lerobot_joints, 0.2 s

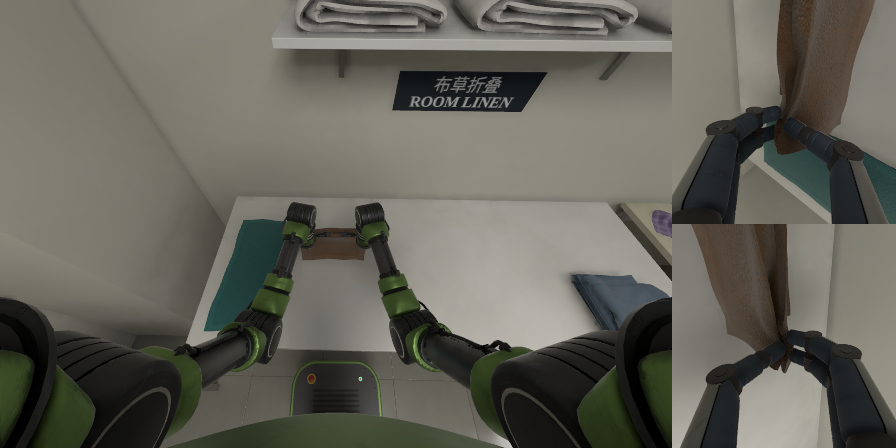R joints -15 14 87 1 -106 15, 613 -102 1003, 58 -1 -81, 81 -1 58, 0, tips 0 -7 141, 12 11 145, -12 10 145. L joints -14 14 87 1 -106 14, 613 103 1003, 58 0 -82, -82 1 -58, 1, tips 0 8 141, 12 -11 145, -12 -10 144. Torso joints 807. Base. Head 0 55. Camera 106 0 1802, 57 0 -82, 0 -100 0
{"right_j1.pos": -14.6, "right_j2.pos": 14.4, "right_j3.pos": 87.0, "right_j4.pos": 1.1, "right_j5.pos": -105.7, "right_j6.pos": 15.5, "right_grip.pos": 0, "right_thumb_x.pos": 0.0, "right_thumb_y.pos": -7.1, "right_thumb_z.pos": 141.0, "right_index_x.pos": 11.5, "right_index_y.pos": 10.8, "right_index_z.pos": 145.1, "right_middle_x.pos": -11.5, "right_middle_y.pos": 10.1, "right_middle_z.pos": 145.1, "left_j1.pos": -14.3, "left_j2.pos": 14.5, "left_j3.pos": 87.0, "left_j4.pos": 1.2, "left_j5.pos": -105.9, "left_j6.pos": 14.1, "left_grip.pos": 1, "left_thumb_x.pos": 0.0, "left_thumb_y.pos": 7.8, "left_thumb_z.pos": 140.5, "left_index_x.pos": 11.5, "left_index_y.pos": -10.8, "left_index_z.pos": 144.7, "left_middle_x.pos": -11.5, "left_middle_y.pos": -10.2, "left_middle_z.pos": 144.4, "t1.pos": 807.2, "forward.pos": 0.0, "left.pos": 0.0, "turn_left.pos": 0.0, "pan.pos": 0.0, "tilt.pos": 54.9}

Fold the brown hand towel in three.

{"right_j1.pos": -13.8, "right_j2.pos": 18.3, "right_j3.pos": 83.7, "right_j4.pos": 0.6, "right_j5.pos": -104.4, "right_j6.pos": 14.5, "right_grip.pos": 0, "right_thumb_x.pos": 0.0, "right_thumb_y.pos": 12.8, "right_thumb_z.pos": 129.3, "right_index_x.pos": 11.5, "right_index_y.pos": -9.2, "right_index_z.pos": 135.1, "right_middle_x.pos": -11.5, "right_middle_y.pos": -9.2, "right_middle_z.pos": 135.4, "left_j1.pos": -13.6, "left_j2.pos": 18.4, "left_j3.pos": 83.7, "left_j4.pos": 0.6, "left_j5.pos": -104.6, "left_j6.pos": 13.3, "left_grip.pos": 0, "left_thumb_x.pos": 0.0, "left_thumb_y.pos": -10.8, "left_thumb_z.pos": 129.9, "left_index_x.pos": 11.5, "left_index_y.pos": 8.4, "left_index_z.pos": 135.6, "left_middle_x.pos": -11.5, "left_middle_y.pos": 7.1, "left_middle_z.pos": 135.8, "t1.pos": 807.2, "forward.pos": -0.1, "left.pos": -0.1, "turn_left.pos": 0.0, "pan.pos": -0.1, "tilt.pos": 54.9}
